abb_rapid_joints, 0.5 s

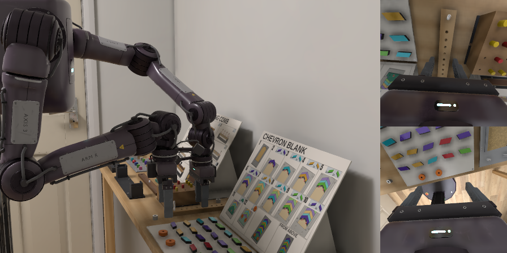R joints -12 1 -19 118 -9 -106 28, 361 -105 124, 0 0 -100, 0 -100 0, 110. L joints 78 25 -118 73 -55 -1 148, 508 168 35, 0 0 -100, -15 99 0, 45. Torso joints 850. Base. Camera 229 -1284 531, 16 97 -17, 99 -17 -1
T_ROB_R: MoveAbsJ [-11.6,1.4,-18.8,117.6,-9.2,-106.2,27.5], vmax, fine, tool0;
T_ROB_R: g_MoveTo 110.0;
T_ROB_L: MoveAbsJ [77.9,25.3,-117.9,72.6,-55.2,-1.3,148.4], vmax, fine, tool0;
T_ROB_L: g_MoveTo 45.0;
Set_torso [850.5];
Set_base [0.0,0.0,0.0];

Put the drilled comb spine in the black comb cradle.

T_ROB_R: MoveAbsJ [-11.7,1.4,-18.8,117.6,-9.2,-106.2,27.5], vmax, fine, tool0;
T_ROB_L: MoveAbsJ [75.7,23.2,-118.9,68.1,-52.9,-0.5,147.0], vmax, fine, tool0;
